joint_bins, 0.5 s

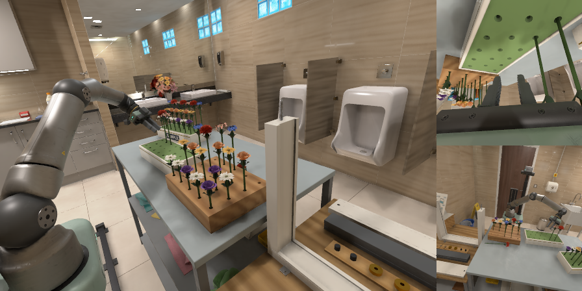R joints -55 46 3 60 -46 91 114, 507 426 306, 47 -55 -69, 76 65 0, 28. Torso joints 440. Base. Camera 195 -580 566, 52 78 -35, 81 -58 -10

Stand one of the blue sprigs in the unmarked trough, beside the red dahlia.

158 98 120 173 148 133 161 64 128 128 128 128
